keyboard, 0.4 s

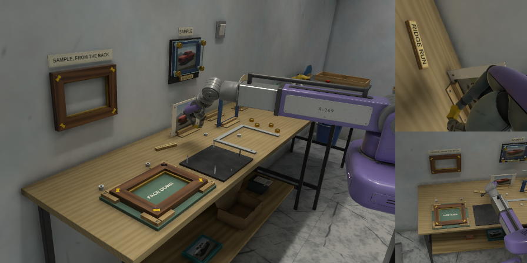R 26 482 1289, 27 88 39, -86 4 50, 1, tips 15 31 122, 16 62 122, 7 33 72, -8 29 66, -17 31 59. Base. Camera 578, 2 37 93, 100 -6 0

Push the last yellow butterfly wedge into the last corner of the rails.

> a35 r1 s84 q12 x1
